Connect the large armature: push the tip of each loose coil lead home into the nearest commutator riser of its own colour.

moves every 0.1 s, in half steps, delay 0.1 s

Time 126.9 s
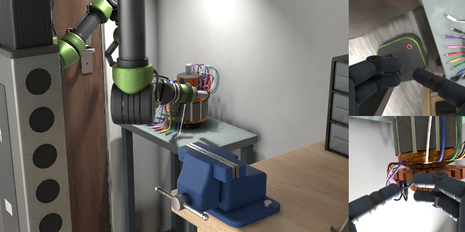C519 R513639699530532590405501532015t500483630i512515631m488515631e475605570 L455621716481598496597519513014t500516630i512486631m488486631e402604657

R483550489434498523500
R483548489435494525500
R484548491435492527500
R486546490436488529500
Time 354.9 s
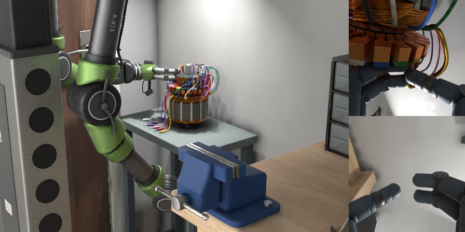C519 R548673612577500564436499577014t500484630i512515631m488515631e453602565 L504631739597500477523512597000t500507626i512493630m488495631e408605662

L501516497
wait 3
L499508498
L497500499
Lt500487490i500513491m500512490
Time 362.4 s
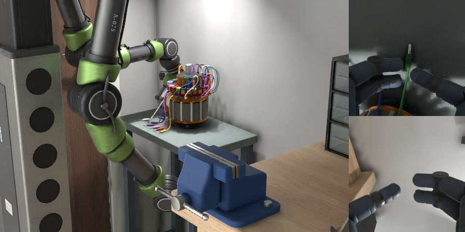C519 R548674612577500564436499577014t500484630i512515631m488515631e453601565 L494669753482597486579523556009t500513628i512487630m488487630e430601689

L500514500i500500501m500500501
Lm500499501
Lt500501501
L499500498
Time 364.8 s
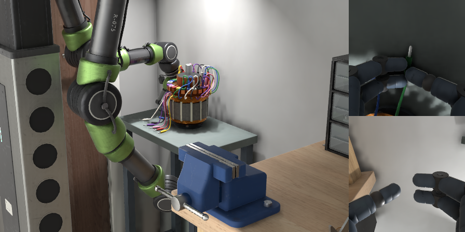C519 R548674612577500564436499577014t500484630i512515631m488515631e453601565 L494672752482597486579523557000t500507629i512492632m488494630e430601688

L499492498t500494496i500507496m500504498
L499482498t500493496
L497476499i500508495m500505497
L497480499t500492495
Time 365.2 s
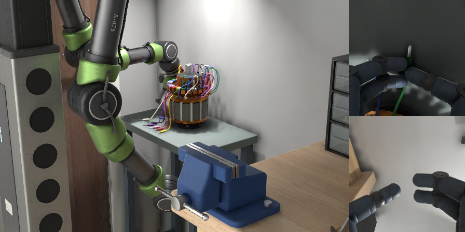C519 R548674612577500564436499577014t500484630i512515631m488515631e453601565 L494671752482597486579523557000t500507629i512491632m488494630e430601688

hold
hold
L500498500t500491494i500510494m500506496
hold
Lt500490493m500507496
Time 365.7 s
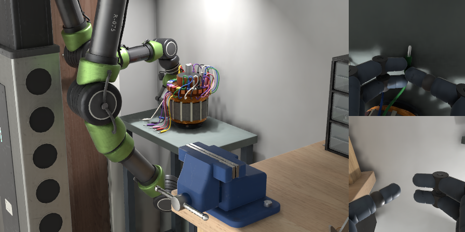C519 R548674612577500564436499577014t500484630i512515631m488515631e453601565 L494669752482597486579523557000t500507629i512491632m488494630e430601688

hold
L497498499504500488500t500489492i500511493m500508495
L495498498509498465500
L492494496515494446500
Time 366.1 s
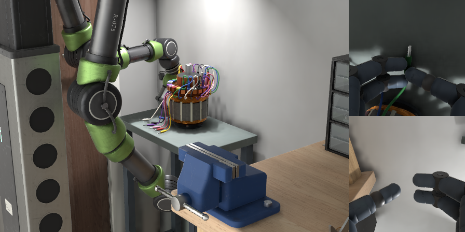C519 R548674612577500564436499577014t500484630i512515631m488515631e453601565 L494669752484598486580521557000t500507629i512491632m488495630e429602688

L492488496518490438500t500488491i500513492m500509494
L492482496520486438500
L492482494520480438500t500487490
L489480493517474439500
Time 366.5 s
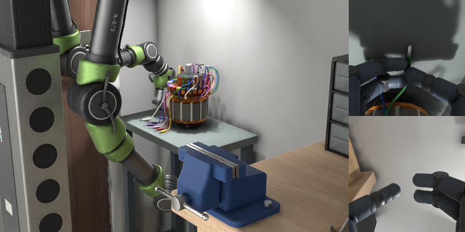C519 R548673612577500564436500577014t500484630i512515631m488515631e453601565 L494668752517598495579489561000t500507629i512491632m488495630e417605676

L485480493511468441500
L478476493503462444500t500486489i500514491m500510493
L475472490494460447500
L474468486484460448500t500485488i500515490m500511492
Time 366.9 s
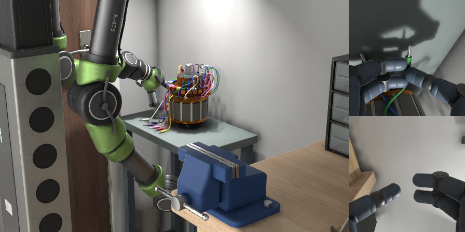C519 R548674612577500564436499577014t500484630i512515631m488515631e453602565 L493664751547588507561462569000t500507629i512491632m488495630e408605664

L476468479476464449500
L477470472467472450500
L480470467460484448500t500484487i500516490m500512492
L482466466458494447500
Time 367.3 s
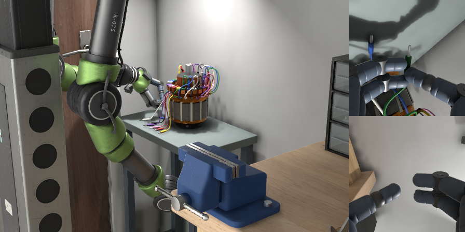C519 R548673612577500564436499577014t500484630i512515631m488515631e453602565 L488658748571569512527457586000t500507629i512491632m488495630e403604654

L484462467458500447500t500483486i500517489m500512491
L487454471459502444500
L491446474463502443500
L495440479465502442500
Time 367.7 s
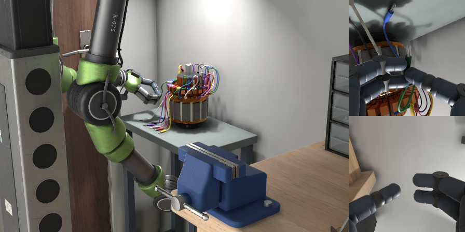C519 R548673612577500564436499577014t500484630i512515631m488515631e453602565 L486652742589545499514474596000t500507629i512491632m488496630e404603650

L500436483465500442500
L507430491461500444500
L516424498459500444500
L532426506464500453500
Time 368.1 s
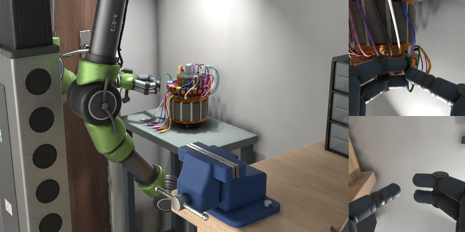C519 R548673612577500564436499577014t500484630i512515631m488515631e453601565 L486642739599516493509490599000t500507629i512491632m488496630e405603649

L549434506474498469500
L556450497490496489500
L555468483506490511500
L542486475516490520500
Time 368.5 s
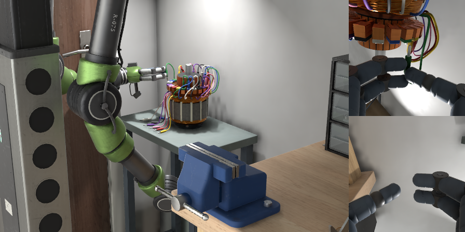C519 R548673612577500564436500577014t500484630i512515631m488515631e453601565 L493628740599489494507508599000t500506629i512491632m488496630e404604652

L522494479512492517500
L507498491
hold
hold
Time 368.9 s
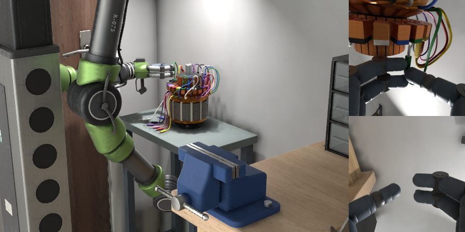C519 R548673612577500564436499577014t500484630i512515631m488515631e453602565 L499626737600498498502502600000t500506628i512491632m488496630e399603650

hold
hold
L502500499502500499500
L504500501
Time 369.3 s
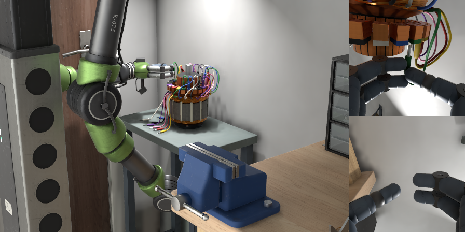C519 R548673612577500564436499577014t500484630i512515631m488515631e453602565 L499626737600499498502502600000t500506628i512491632m488496630e399603650

hold
L503500501
L500504500
L500508500
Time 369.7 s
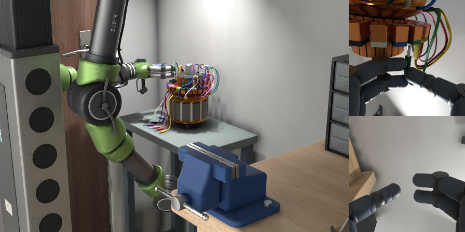C519 R548673612577500564436499577014t500484630i512515631m488515631e453601565 L499627737600498498502501600000t500506628i512491632m488496630e400603650

L500512500
L500512500
L500508500
hold
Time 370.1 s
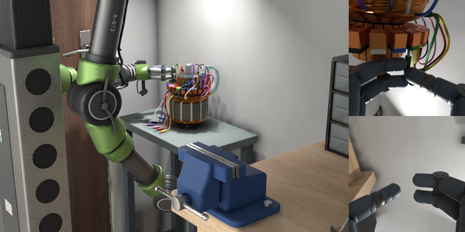C519 R548673612577500564436499577014t500484630i512515631m488515631e453601565 L500628737600498498502501600000t500506628i512491632m488495630e400603651

hold
hold
L499508498t500480483i500520486m500515489
L497516499t500479481i500521485m500516488
L497522499t500478480m500517487
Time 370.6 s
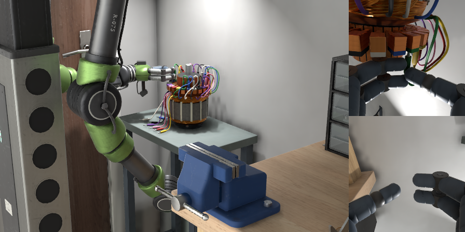C519 R548673612577500564436499577014t500484630i512515631m488515631e453602565 L500629737600498498502501600000t500506628i512491632m488496630e400603651

L497524499i500522484
L497522499
hold
hold
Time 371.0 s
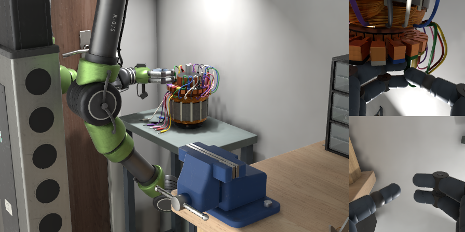C519 R548673612577500564436499577014t500484630i512515631m488515631e453601565 L499631737600497498502501600000t500506628i512491632m488496630e401603652

hold
L497506499
L497498499i500522485m500516488
Lt500485487i500516489m500510492
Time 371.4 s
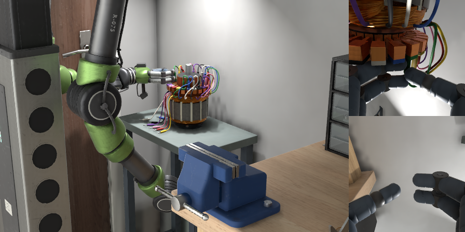C519 R548673612577500564436499577014t500484630i512515631m488515631e453602565 L499631737600498498502501600000t500506628i512491632m488496630e401603652

L497496499t500498496i500504495m500498497
Lt500508501i500495499m500490501
Lt500510502i500493499m500490501
L496498499t500510503i500492500m500491502
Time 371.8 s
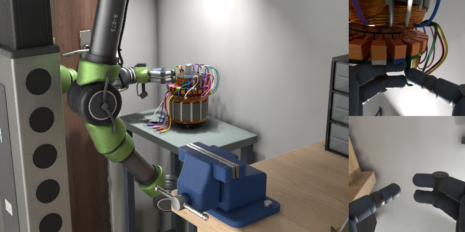C519 R548674612577500564436499577014t500484630i512515631m488515631e453602565 L499631737600498498502501600003t500510628i512490630m488491629e400603651

Lt500505501i500496500m500496501
Lt500501500i500499500m500499500
hold
L492500501502502499500
L481500500502504499500
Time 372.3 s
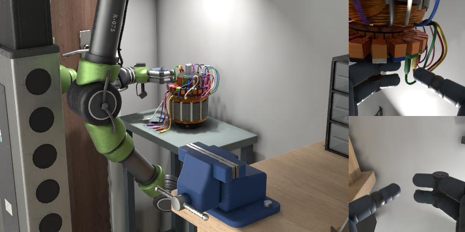C519 R548673612577500564436499577014t500484630i512515631m488515631e453601565 L499631737600498498502501600015t500516630i512484630m488485631e400603651

L467496503500508500500
L458492502500510500500
L467492503
L481496500500504500500
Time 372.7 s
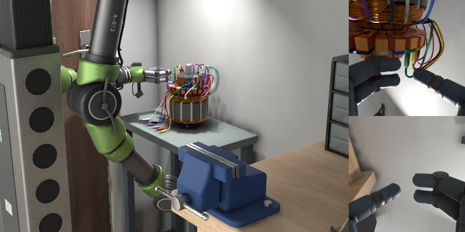C519 R548673612577500564436499577014t500484630i512515631m488515631e453601565 L495630737600498494506501600015t500516630i512485630m488485631e402603650

L496498499
hold
hold
L494506508532500512500
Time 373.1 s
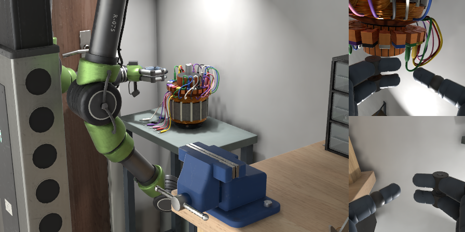C519 R548673612577500564436499577014t500484630i512515631m488515631e453601565 L492630738600498493507501600015t500516630i512485630m488485631e403603649

L489514517563500522500
L483518525588500533500
L484520527593498535500
L488522527594496537500
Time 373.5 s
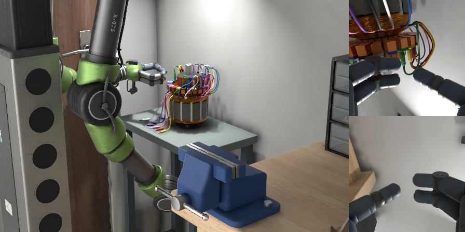C519 R548673612577500564436499577014t500484630i512515631m488515631e453601565 L491632740599511494509473596015t500516630i512485630m488485631e404603650

L492524524594496537500
L493524524592496539500
L495524523593498541500
L495522523592498544500
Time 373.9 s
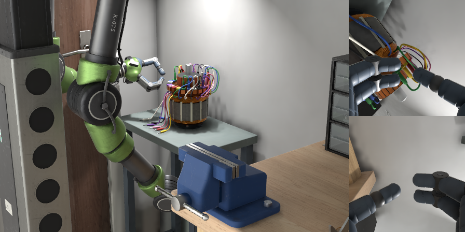C519 R548673612577500564436499577014t500484630i512515631m488515631e453601565 L489636744595530505517433572015t500516630i512485630m488485631e405604652

L495522523593500546500
L493522524591502546500
L493522522589504547500
L493522522586504550500
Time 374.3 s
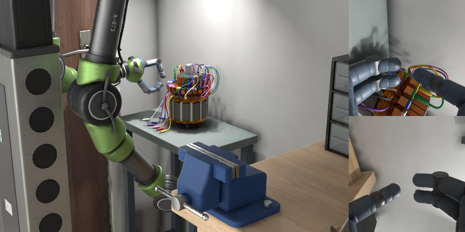C519 R548673612577500564436499577014t500484630i512515631m488515631e453601565 L488641749584545530540411522015t500516630i512485630m488485631e405604652

L492520520586504552500
L492520520585506555500
L494518519583508555500
L496518518582512558500
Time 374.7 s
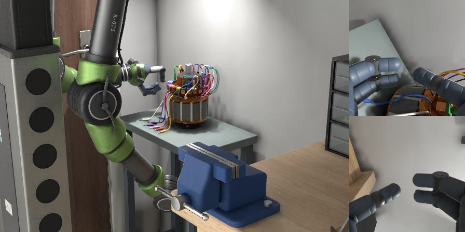C519 R548673612577500564436499577014t500484630i512515631m488515631e453601565 L487645754570547553565428477015t500516630i512485630m488485631e404604653

L497516516580514559500
L498516513579516561500
L500516511577520562500
L501516508575522562500
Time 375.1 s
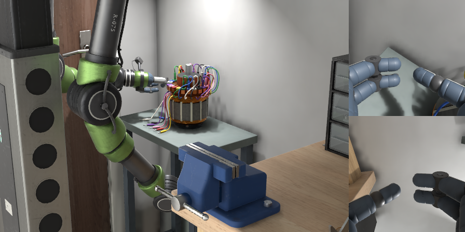C519 R548673612577500564436499577014t500484630i512515631m488515631e453601565 L486648757560539570580474446015t500516630i512485630m488485631e404604653

L500516506573526563500
L501514504571528564500
L503514501570532564500
L504512499570534564500
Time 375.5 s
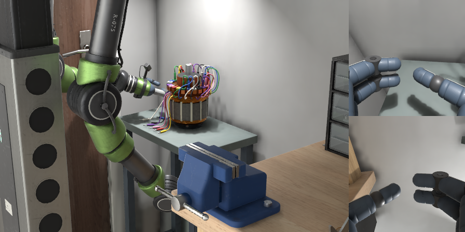C519 R548673612577500564436499577014t500484630i512515631m488515631e453601565 L487650758558527577570530436015t500516630i512485630m488485631e404604654

L502512495567536563500
L504512492565538564500
L503512490563540565500
L503510490563542565500
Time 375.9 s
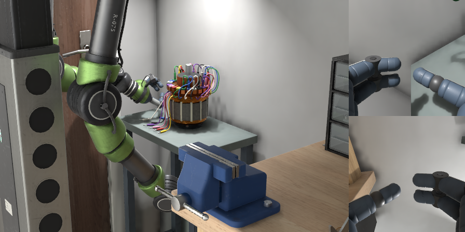C519 R548673612577500564436499577014t500484630i512515631m488515631e453601565 L487652758566519573536576447015t500516630i512485630m488485631e403604655

L505508490561546565500
L502508489559548566500
L504506486556550567500
L502504487553554566500
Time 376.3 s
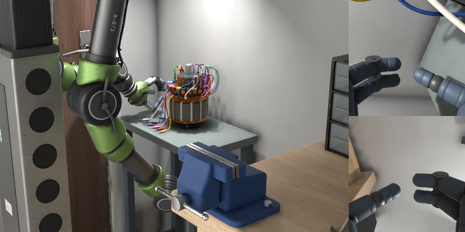C519 R548673612577500564436499577014t500484630i512515631m488515631e453601565 L488654756575520563497596473015t500516630i512485630m488485631e403604655

L500500487549556566500
L498498488546560564500
L497498486544562565500
L495498487540566564500
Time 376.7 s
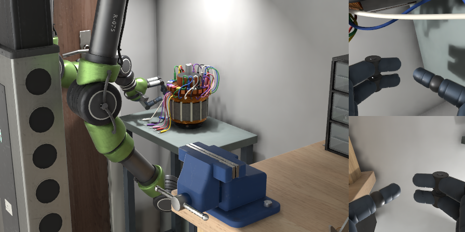C519 R548673612577500564436499577014t500484630i512515631m488515631e453602565 L489655753583534545457589511015t500516630i512485630m488485631e403604657

L495496487537568563500
L493494487531572559500
L493492487529576558500
L492492488524580555500
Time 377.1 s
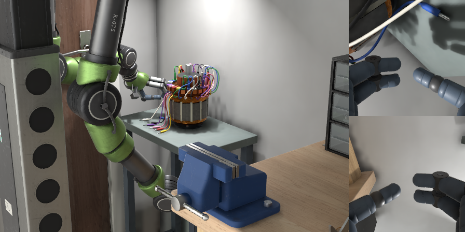C519 R548673612577500564436499577014t500484630i512515631m488515631e453602565 L488655750577560520441557557015t500516630i512485630m488485631e405605660

L492492488521584552500
L492492488516586552500
L492494488514588550500
L493494487513588548500
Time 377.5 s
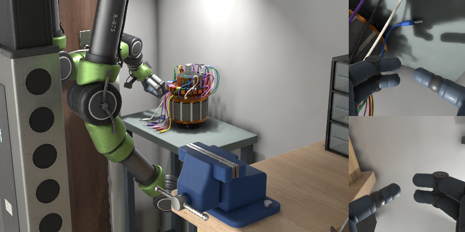C519 R548673612577500564436499577014t500484630i512515631m488515631e453602565 L486654748558581496463531587015t500516630i512485630m488485631e409605666

L495496485510590545500
L496496482509590543500
L496498482509592543500
L498496482509592543500
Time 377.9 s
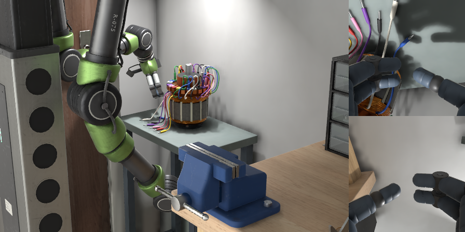C519 R548674612577500564436499577014t500484630i512515631m488515631e453601565 L485654746530593480500521598015t500516630i512485630m488485631e415605673

L499496485508586540500
L500496489506562528500
hold
hold
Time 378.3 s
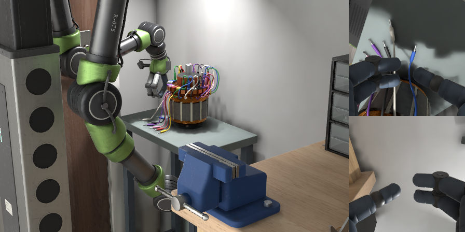C519 R548674612577500564436499577014t500484630i512515631m488515631e453601565 L484654743492597479548522585015t500516630i512485630m488485631e420605678

hold
hold
L490518508500506500500t500498499i500501500m500501500
L482538515500512500500t500492495i500506497m500506497
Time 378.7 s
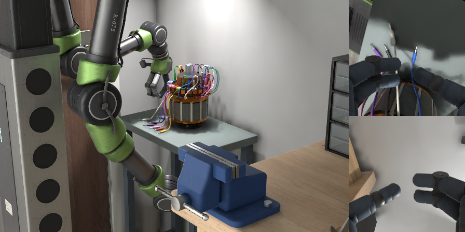C519 R548673612577500564436499577014t500484630i512515631m488515631e453601565 L484654742489597480552523583015t500516630i512485630m488485631e420604678

L480552516500512500500t500497498i500502499m500502499
L486540509t500492496i500506497m500507497
Lt500501502i500500501m500500501
Lt500495498i500504499m500504498
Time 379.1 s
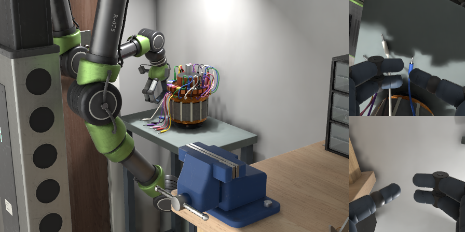C519 R548674612577500564436499577014t500484630i512515631m488515631e453602565 L481661745488597480556523579005t500511626i512488629m488489629e420604678

L497500499t500505503i500498502m500497502
Lt500504503i500498502
hold
L497502499
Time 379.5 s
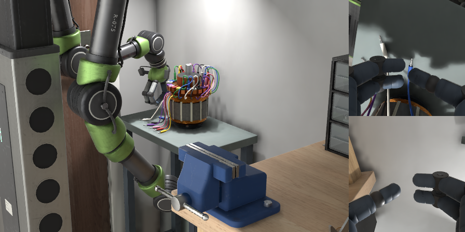C519 R548674612577500564436499577014t500484630i512515631m488515631e453602565 L481662745488597481556523579006t500512628i512489630m488489630e420605678

L494516502500494500500
L494534502500490500500
L505540496500494500500
L520536484502502499500
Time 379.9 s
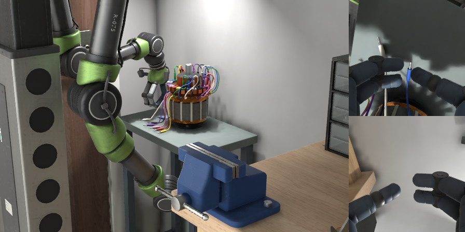C519 R548674612577500564436499577014t500484630i512515631m488515631e453602565 L481663745488597480555523580009t500513630i512488631m488488630e420605678

L533524473502510499500
L539516467500512500500
L535512473500510500500
L525514481
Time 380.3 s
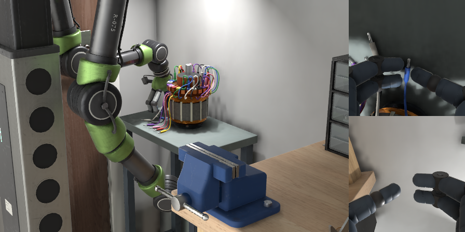C519 R548674612577500564436499577014t500484630i512515631m488515631e453601565 L485670742488597481557523579009t500513630i512488631m488488630e421604678

L511514490499504498500
L502512495
hold
hold
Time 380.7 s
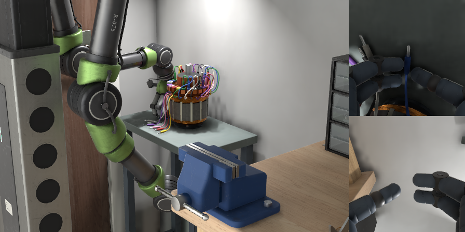C519 R548674612577500564436499577014t500484630i512515631m488515631e453601565 L489672739487597481559523577009t500513630i512488631m488488630e422604678

hold
hold
L499498496
Lt500501500
Lt500496500i500504500m500504500
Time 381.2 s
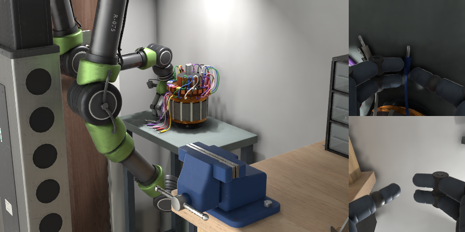C519 R548674612577500564436499577014t500484630i512515631m488515631e453602565 L489672739488597481559523577008t500513629i512488631m488488630e422604678

Li500505500m500505500
Lt500495500i500505500m500505500
Lt500495500i500505500m500505500
Lt500495500i500502500m500505500
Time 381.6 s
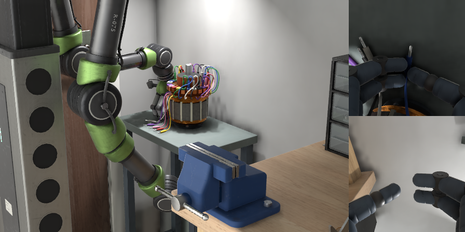C519 R548674612577500564436499577014t500484630i512515631m488515631e453602565 L489672739488597481559523577000t500509629i512492631m488492630e422604678

Lt500501500i500500499m500505500
Lm500506500
Lt500498499i500503498m500501499
Lt500495498i500504498m500501498
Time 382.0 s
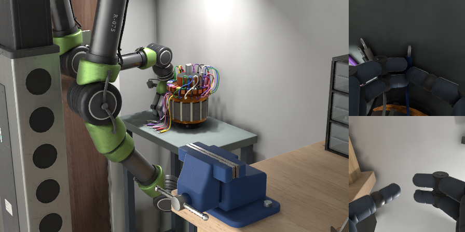C519 R548674612577500564436499577014t500484630i512515631m488515631e453601565 L489672739488597481559523577000t500509630i512492631m488496631e422604678

Lm500501498
hold
Lt500495497i500505498m500503498
Lt500494497
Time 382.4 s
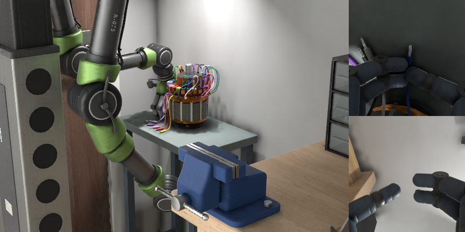C519 R548674612577500564436499577014t500484630i512515631m488515631e453602565 L489672739488597481559523577000t500507629i512492631m488495631e422604678

L497500499m500504497
L497496499t500493496i500506497
L497490499i500507497m500505497
L497480499
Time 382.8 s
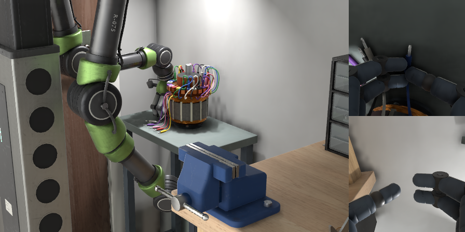C519 R548674612577500564436499577014t500484630i512515631m488515631e453602565 L488672739488597481559523577000t500507629i512491631m488495631e422604678

L499476498t500492495i500508496m500505497
hold
Lt500494496i500505497m500505497
Lt500494496i500505497
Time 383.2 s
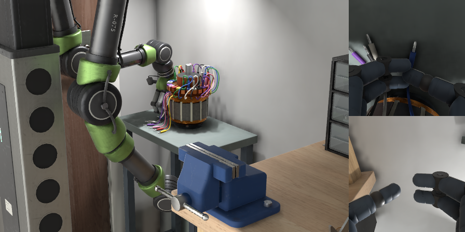C519 R548674612577500564436499577014t500484630i512515631m488515631e453602565 L488669739488597481559523577000t500503627i512496630m488497629e421604678

Lt500493496i500505497m500506497
Li500506497
Lt500493495m500507496
Lt500492495i500507496
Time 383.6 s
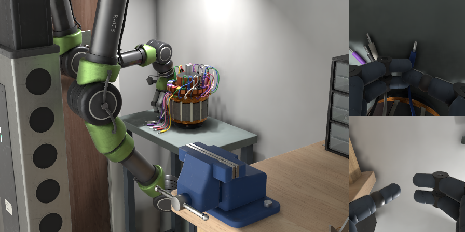C519 R548674612577500564436499577014t500484630i512515631m488515631e453601565 L489669739488597481559523577000t500503627i512497629m488497629e421604678

Lt500492494m500508496
Lt500491494i500507496
hold
Lt500490493i500508495m500508495
Lm500509495
